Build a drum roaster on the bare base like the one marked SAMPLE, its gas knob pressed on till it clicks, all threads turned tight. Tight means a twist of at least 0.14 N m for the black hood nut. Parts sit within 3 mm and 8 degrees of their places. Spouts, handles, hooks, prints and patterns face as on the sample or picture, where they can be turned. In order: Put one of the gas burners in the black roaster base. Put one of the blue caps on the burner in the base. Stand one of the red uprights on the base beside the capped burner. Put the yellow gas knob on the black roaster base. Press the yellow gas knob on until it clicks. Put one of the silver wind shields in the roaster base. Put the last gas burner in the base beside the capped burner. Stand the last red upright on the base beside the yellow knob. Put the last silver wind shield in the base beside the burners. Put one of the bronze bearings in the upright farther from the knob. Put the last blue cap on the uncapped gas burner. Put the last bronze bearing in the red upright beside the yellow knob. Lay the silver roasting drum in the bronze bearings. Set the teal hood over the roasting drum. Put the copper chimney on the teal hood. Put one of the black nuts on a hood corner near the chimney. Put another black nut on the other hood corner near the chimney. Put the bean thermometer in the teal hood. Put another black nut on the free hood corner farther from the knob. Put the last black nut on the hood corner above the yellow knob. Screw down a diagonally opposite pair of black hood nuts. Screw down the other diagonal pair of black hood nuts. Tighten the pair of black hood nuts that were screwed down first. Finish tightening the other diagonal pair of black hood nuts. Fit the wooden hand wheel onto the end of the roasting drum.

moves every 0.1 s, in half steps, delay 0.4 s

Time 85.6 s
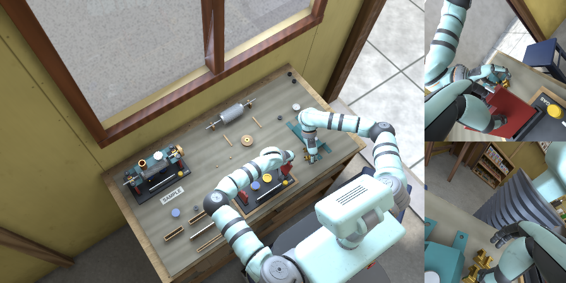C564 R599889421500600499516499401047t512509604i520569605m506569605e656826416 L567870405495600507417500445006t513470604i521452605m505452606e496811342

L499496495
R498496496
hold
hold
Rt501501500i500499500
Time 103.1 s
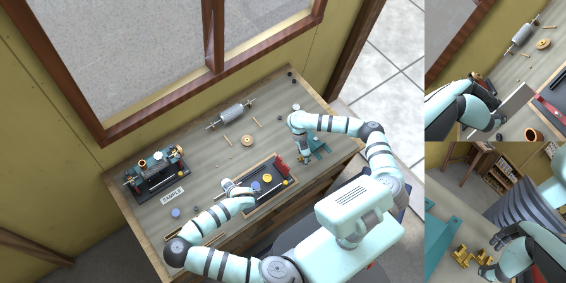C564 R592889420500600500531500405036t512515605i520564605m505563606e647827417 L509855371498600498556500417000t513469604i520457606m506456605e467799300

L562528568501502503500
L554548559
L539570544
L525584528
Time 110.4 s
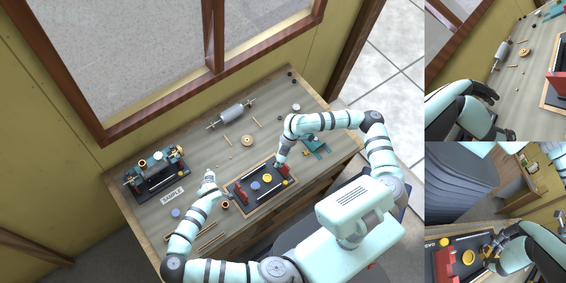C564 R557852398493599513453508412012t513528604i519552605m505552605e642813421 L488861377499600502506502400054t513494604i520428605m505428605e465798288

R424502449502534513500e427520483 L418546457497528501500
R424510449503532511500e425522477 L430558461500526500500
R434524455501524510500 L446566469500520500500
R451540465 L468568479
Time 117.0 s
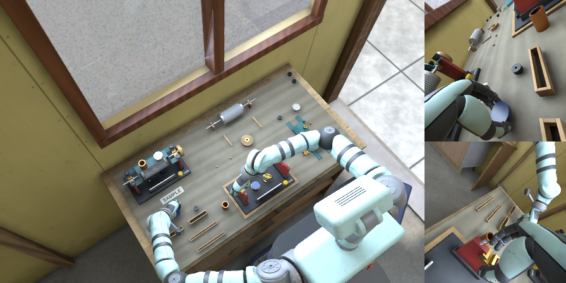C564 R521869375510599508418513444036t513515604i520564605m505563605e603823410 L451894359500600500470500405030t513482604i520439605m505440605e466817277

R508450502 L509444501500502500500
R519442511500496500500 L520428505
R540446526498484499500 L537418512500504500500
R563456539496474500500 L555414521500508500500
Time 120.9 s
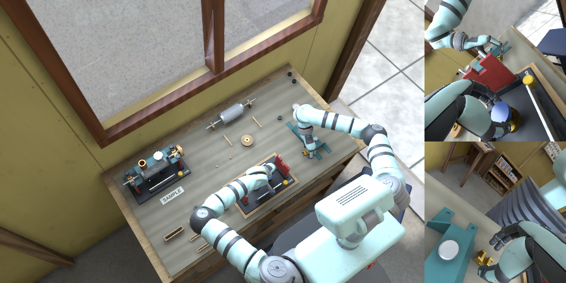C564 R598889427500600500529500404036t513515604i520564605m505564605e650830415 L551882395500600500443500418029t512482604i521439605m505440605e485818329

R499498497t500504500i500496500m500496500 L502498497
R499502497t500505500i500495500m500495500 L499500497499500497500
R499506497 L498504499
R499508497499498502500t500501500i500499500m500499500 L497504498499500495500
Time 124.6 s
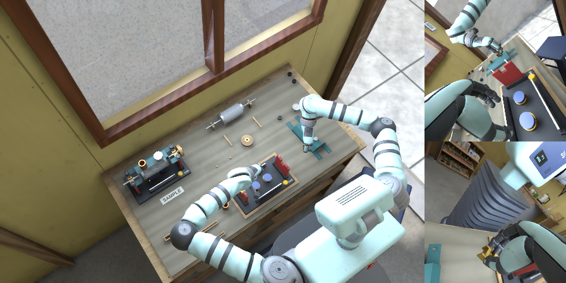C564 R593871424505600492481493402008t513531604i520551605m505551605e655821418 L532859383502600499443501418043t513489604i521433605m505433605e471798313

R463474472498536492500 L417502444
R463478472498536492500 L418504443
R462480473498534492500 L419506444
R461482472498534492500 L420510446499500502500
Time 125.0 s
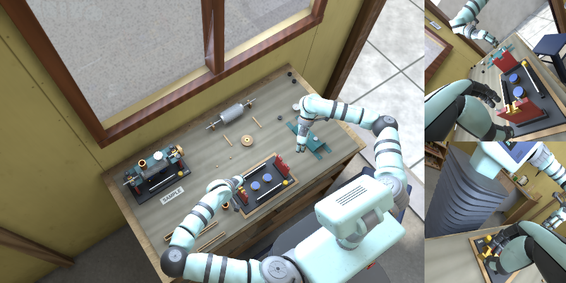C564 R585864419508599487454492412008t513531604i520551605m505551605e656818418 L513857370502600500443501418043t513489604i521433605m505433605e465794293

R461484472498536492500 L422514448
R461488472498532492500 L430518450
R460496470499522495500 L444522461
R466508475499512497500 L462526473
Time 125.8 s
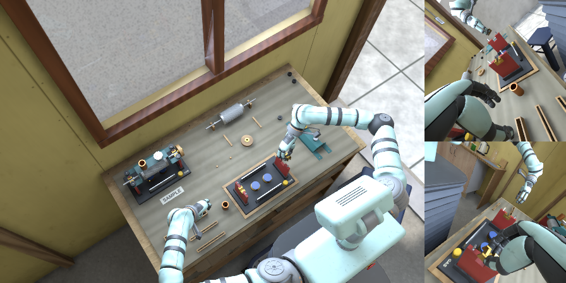C564 R567858407513597479418499443008t513531604i520551605m505551605e652816420 L481864349501600500443501418043t513489604i521433605m505433605e467792264

hold
hold
R501498498
hold
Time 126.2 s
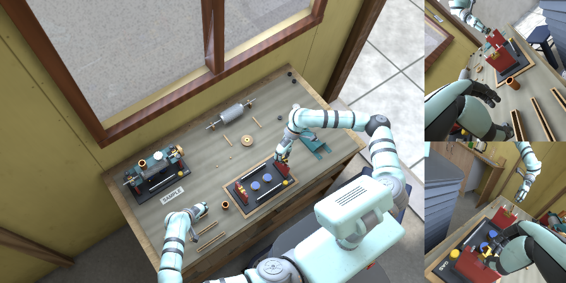C564 R566862406514597479417500444008t513531604i520551605m505551605e650818419 L479868348501600500443500418043t513489604i521433605m505433605e467794264

R503498499
R504498500 L504496500
hold
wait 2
R498500496507498488500
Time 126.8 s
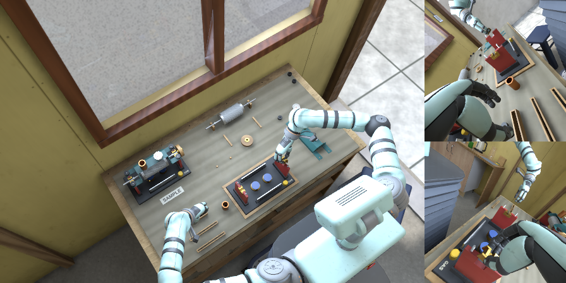C564 R566862406513597479417499444008t513531604i520551605m505551605e650818419 L479868348501600500443500418043t513489604i521433605m505433605e467794264

R494500494511494477500
R496498495508496482500
hold
hold
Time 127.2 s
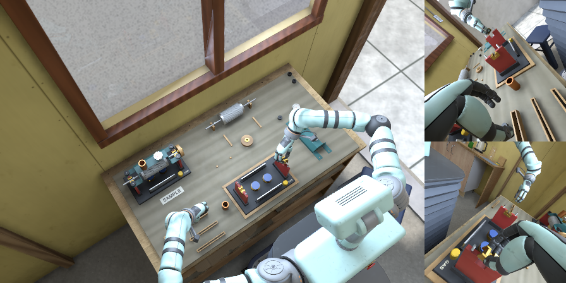C564 R566862406515597480417501444008t513531604i520551605m505551605e650818419 L479868348501600500443500418043t513489604i521433605m505433605e467794264

hold
hold
hold
hold
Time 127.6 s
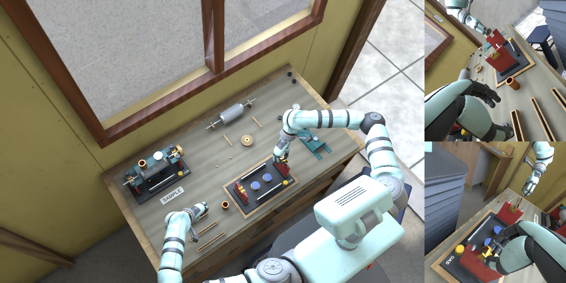C564 R565863405525596485419513443008t513531604i520551605m505551605e644815421 L479868348501600500443500418043t513489604i521433605m505433605e467794264

R501500498501498498500
R501502498
R503504499 L503498499
R503504499502500501500
R500502500503500502500
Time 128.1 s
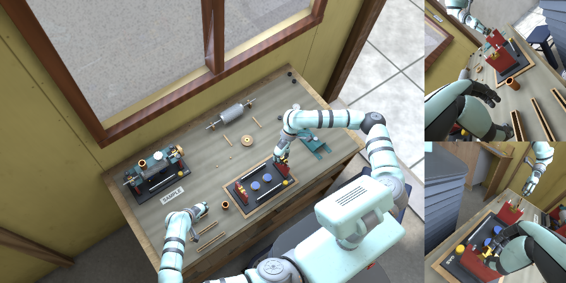C564 R565863405525596485419512443008t513531604i520551605m505551605e644815421 L479868348501600500443500418043t513489604i521433605m505433605e467794264

R500500500509500505500
R505498496518500513500
R507500492523502516500
R507502492525500517500
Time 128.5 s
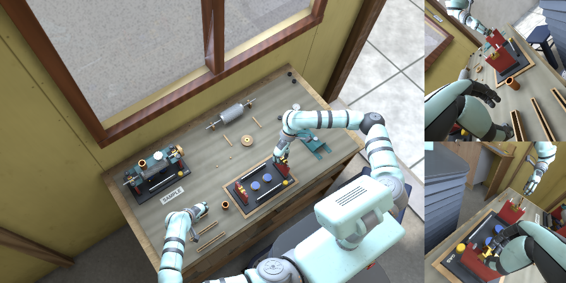C564 R565864405526596486420513442008t513531604i520551605m505551605e644816421 L479868348501600500443500418043t513489604i521433605m505433605e467794264

R506504494520500514500
R505506496
R504508498
R503508499
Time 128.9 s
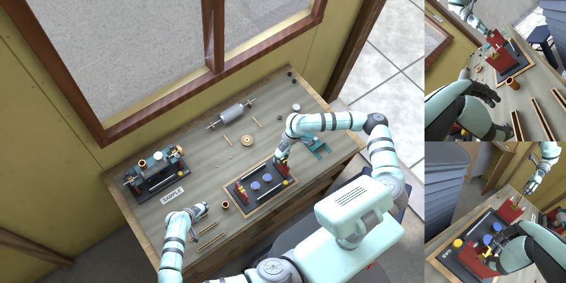C564 R565865405518598497418514444008t513531604i520551605m505551605e648816420 L479868348501600500443500418043t513489604i521433605m505433605e467794264

R501508498
R501508498
R503506499
hold
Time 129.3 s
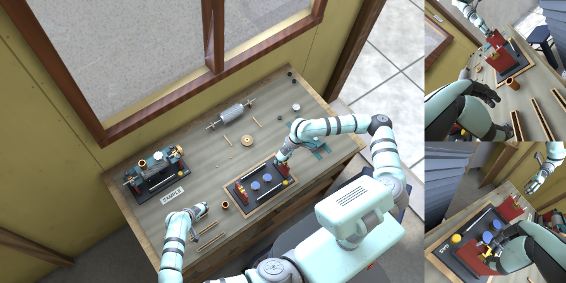C564 R566867405512599506417514445008t513531604i520551605m505551605e651818419 L479868348501600500443500418043t513489604i521433605m505433605e467794264

hold
Rt501506498i500497499m500497499
Rt500501500i500499500m500499500
Rt500499500i500501500m500501500
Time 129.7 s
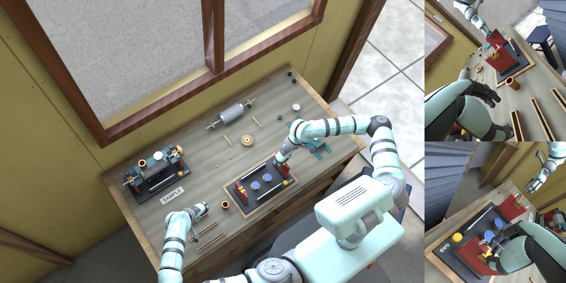C564 R566869405513599506417514445008t513531604i520551605m505551605e651819419 L479868348501600500443500418043t513489604i521433605m505433605e467794264

Rt500498500i500502500m500502500
Rt500498500i500503500m500503500
Rt500497500i500503500m500503500
Rt500491500i500507500m500507500
Rt500484500i500509500m500509500
Rt500483500i500508500
Rt500485500
Rt500492500m500502500
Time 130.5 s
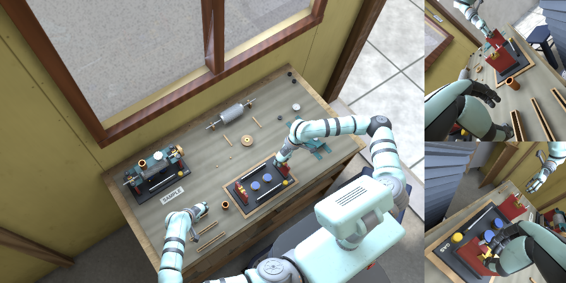C564 R566869405513599506417514445014t513528604i520554605m505555605e651819419 L479868348501600500443500418043t513489604i521433605m505433605e467794264

Rt500501501
Rt500505501
hold
hold
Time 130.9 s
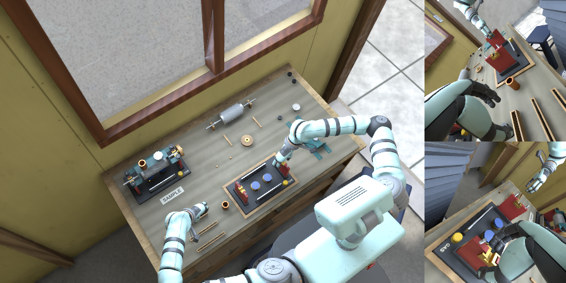C564 R566869405513599506417514445039t513511604i520563605m505563605e651819419 L479868348501600500443500418043t513489604i521433605m505433605e467794264

hold
R501486498
R500472500
R496460507499500502500
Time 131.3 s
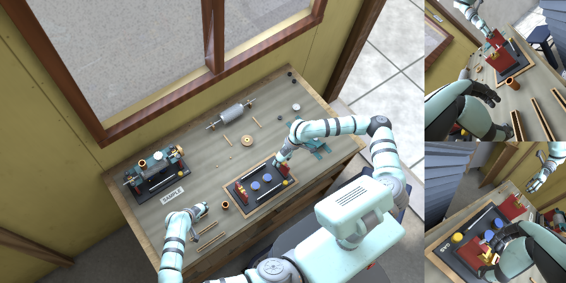C564 R566869405513599506417514445037t513514605i520563605m505564605e651819419 L479868348501600500443500418043t513489604i521433605m505433605e467794264

R487456518
R470472540499500506500
R453492561498500508500
R445506570495500509500
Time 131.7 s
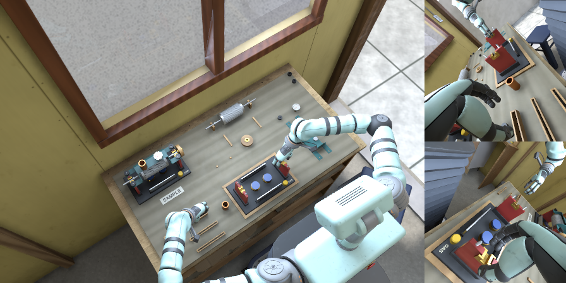C564 R565865405512599506417514445036t513515605i520563605m505564605e651817419 L479868348501600500443500418043t513489604i521433605m505433605e467794264

R443514573497500510500
R446518573497500510500
R449518568497500510500
R454514559499500509500
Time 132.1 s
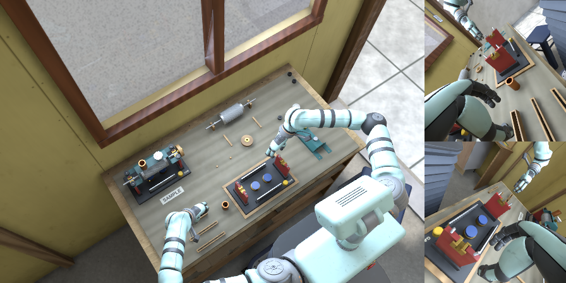C564 R557861415508600504417509445036t513515605i520563605m505564605e645816420 L479868348501600500443500418043t513489604i521433605m505433605e467794264

R463512548501500505500
R475508534
R486504520
R494502510 L503496499
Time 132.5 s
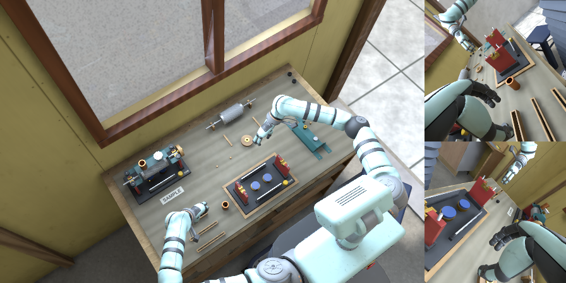C564 R545865431502600499417501444036t513515605i520563605m505564605e631820419 L479868348501600500443500418043t513489604i521433605m505433605e467794264

R498498503
R502498501
hold
R503498499
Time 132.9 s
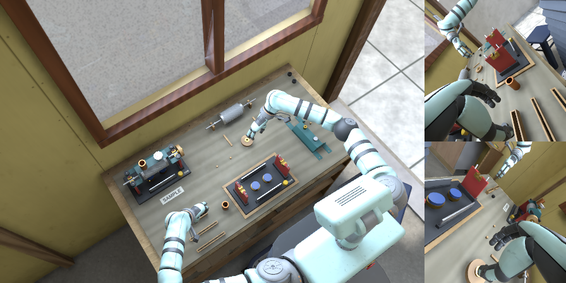C564 R539867438500600500417500444036t513515605i520563605m505564605e621821417 L479868348501600500443500418043t513489604i521433605m505433605e467794264

hold
hold
hold
R504496498
R505494499
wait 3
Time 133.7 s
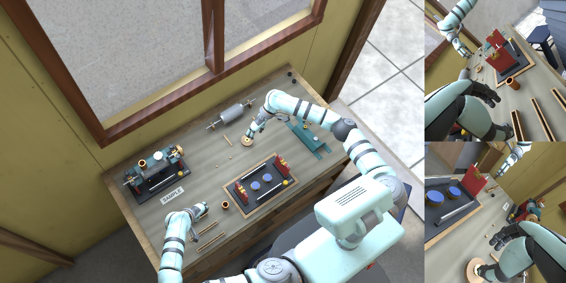C564 R539868438500600500417500445036t513515605i520563605m505564605e620821417 L479868348501600500443500418043t513489604i521433605m505433605e467794264

L503496499502500501500
Re498504503 L503494499e500498504
R503494499e502510508 Le499502502
R503494499e505516512 Le498512499
Re505518515 Le499516497
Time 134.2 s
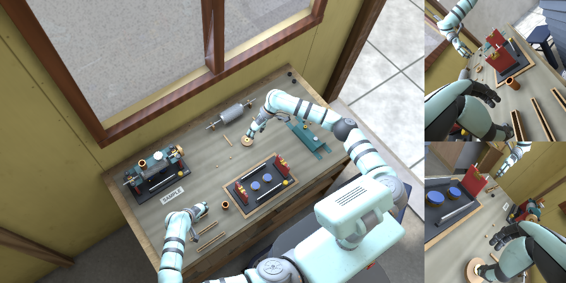C564 R539867438500600500417500445036t513515605i520563605m505564605e620820417 L479868348501600500443500418043t513489604i521433605m505433605e467794264

Re504520516 L503494499e500518496
Re506522517 Le500520496
Re504522516 Le500520496
Re503522515 Le501520498
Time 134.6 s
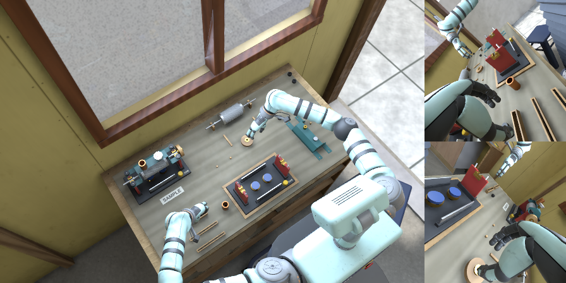C564 R539867438500600500417500445036t513515605i520563605m505564605e621822419 L479868348500600501443501418043t513489604i521433605m505433605e467795263

R503496499e501520514 L503496499e500520500
R501498498e500516512 L503498499e500518500
Re498512508 L503498499e499514502
R504498498
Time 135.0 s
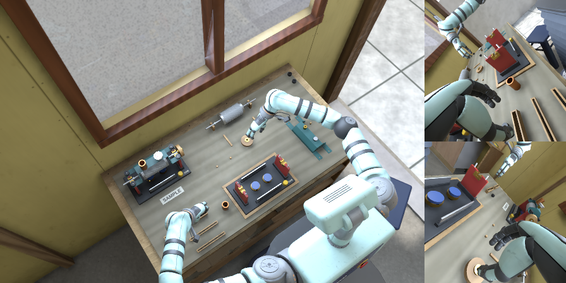C564 R539867438500600500417500445036t513515605i520563605m505564605e623827423 L479867348500600501443501418043t513489604i521433605m505433605e467798262

R504498498
hold
hold
hold
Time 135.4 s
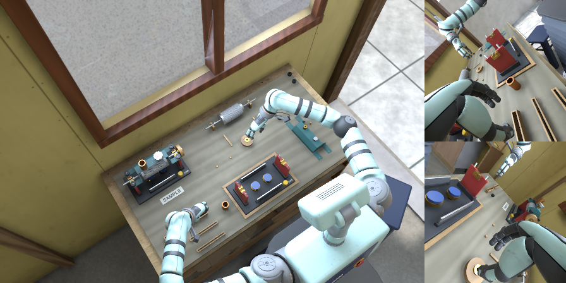C564 R539867438500600500417500445036t513515605i520563605m505564605e624831426 L479868348500600501443501418043t513489604i521433605m505433605e468802261

R497500510500502500500t500497500i500503500m500503500
R489498519502506501500t500492500i500508500m500508500
R485496526502520504500t500486500i500514500m500513500
R483496529504534505500t500483500i500517500m500517500
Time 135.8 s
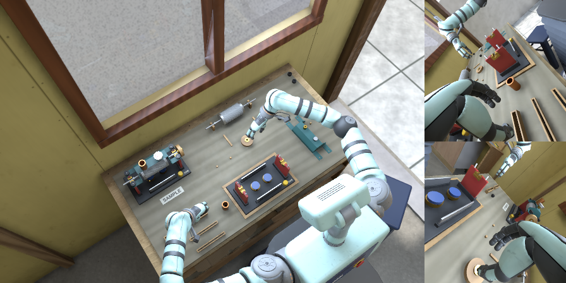C564 R539867438500600500417500445036t513515605i520563605m505564605e624831426 L479867348500600501443501418043t513489604i521433605m505433605e468802261

R479496536506544506500t500484500i500515500m500515500
R473496542507552508500
R472496544508556510500
R471496546507558511500
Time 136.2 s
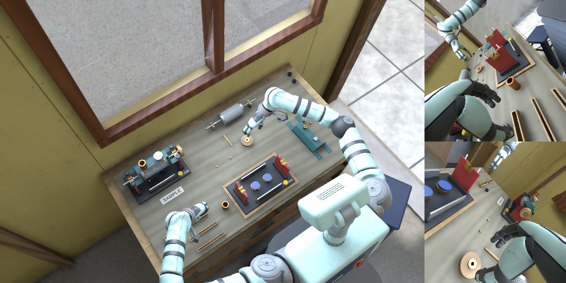C564 R536867443499600501411500454054t513506605i520573606m505573605e622830425 L479868348500600501443501418043t513489604i521433605m505433605e468802261

R470498547506558513500m500501500
R471500546506558513500
R471500546505560515500
R471502546505558515500
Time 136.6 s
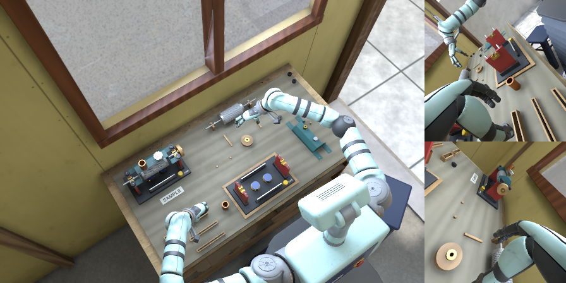C564 R529867452495600507400496492079t513494604i520585605m505585605e622830426 L479868348500600501443501418043t513489604i521433605m505433605e468802261

R471508546504558516500
R472512544503558518500
R474518540503556518500
R478528534504554516500
